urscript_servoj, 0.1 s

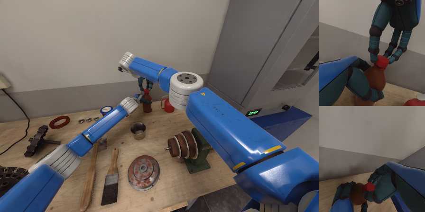R joints 97 17 -75 33 -122 94 -92, 760 -85 1076, 1 -1 -100, 58 -81 1, 27, tips 15 25 124, 22 66 125, 4 68 126. L joints 58 20 -47 74 17 -45 112, 757 -87 997, 36 -77 -53, -91 -42 0, 59, tips 15 -10 124, 21 -83 125, 4 -85 125. Torso joints 608. Base. Camera 139 -20 1412, 77 -19 -61, -24 -97 0
servoj([1.6969, 0.2886, -1.3094, 0.5829, -2.1273, 1.6334, -1.6055]) # right
rq_move(183) # right
set_thumb([0.015, 0.025, 0.124]) # right
set_index([0.022, 0.066, 0.125]) # right
set_middle([0.004, 0.068, 0.126]) # right
servoj([1.0175, 0.3479, -0.8228, 1.2960, 0.2958, -0.7831, 1.9519]) # left
rq_move(100) # left
set_thumb([0.015, -0.010, 0.124]) # left
set_index([0.021, -0.083, 0.125]) # left
set_middle([0.004, -0.085, 0.125]) # left
set_torso([0.608])
set_base([0.000, 0.000, 0.0000])

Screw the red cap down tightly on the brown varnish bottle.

servoj([1.6789, 0.3571, -1.3041, 0.7059, -2.1230, 1.6142, -1.6236]) # right
rq_move(148) # right
set_thumb([0.015, 0.018, 0.124]) # right
set_index([0.022, 0.075, 0.125]) # right
set_middle([0.004, 0.076, 0.126]) # right
servoj([1.0187, 0.3457, -0.8228, 1.2936, 0.2975, -0.7842, 1.9524]) # left
rq_move(139) # left
set_thumb([0.018, -0.044, 0.117]) # left
set_index([0.020, -0.061, 0.122]) # left
set_middle([0.004, -0.073, 0.123]) # left
